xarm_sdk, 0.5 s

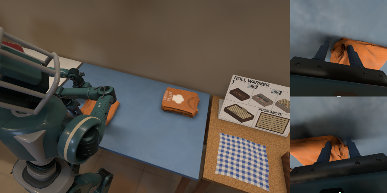R 310 124 826, 18 -21 -96, -15 96 -24, 42. L 464 157 827, 15 -23 -96, 20 -95 25, 51. Base. Camera -192 -567 1808, 63 28 -73, 45 -89 4
right.set_servo_cartesian([309.8, 123.8, 826.0, -166.2, 8.2, -169.4])
right.set_gripper_position(324)
left.set_servo_cartesian([464.4, 157.1, 827.1, 165.3, -5.3, 13.5])
left.set_gripper_position(392)
base.move(0.0, 0.0, 0.0)

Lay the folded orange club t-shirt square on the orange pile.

right.set_servo_cartesian([310.4, 120.1, 820.2, -166.3, 8.2, -169.4])
right.set_gripper_position(293)
left.set_servo_cartesian([465.1, 152.5, 822.4, 165.3, -5.3, 13.5])
left.set_gripper_position(316)
